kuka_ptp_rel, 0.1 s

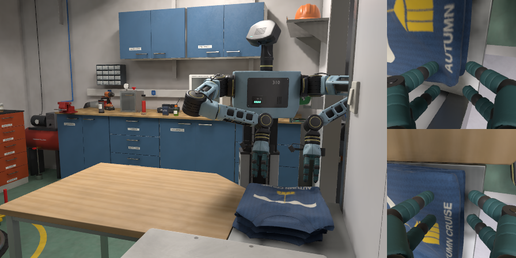R joints 77 28 -106 121 -133 86 115, 392 -69 101, 37 -10 -92, -89 24 -38, 43, tips 18 -30 131, 19 29 131, -19 29 131, -19 -30 131. L joints 95 42 -124 120 -128 55 -101, 445 123 101, 37 -10 -92, -89 24 -38, 33, tips 19 25 131, 19 -24 131, -19 -24 131, -19 24 131. Torso joints 782. Base. Camera 1689 -268 493, -99 -6 -16, -6 100 0

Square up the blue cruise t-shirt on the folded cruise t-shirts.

R: PTP_REL {A1 0.08, A2 -0.02, A3 -0.08, A4 0.00, A5 0.04, A6 -0.06, A7 0.04}
R: GRIP(41.9)
L: PTP_REL {A1 0.05, A2 -0.19, A3 0.00, A4 -0.05, A5 0.21, A6 0.25, A7 -0.05}
L: GRIP(42.5)
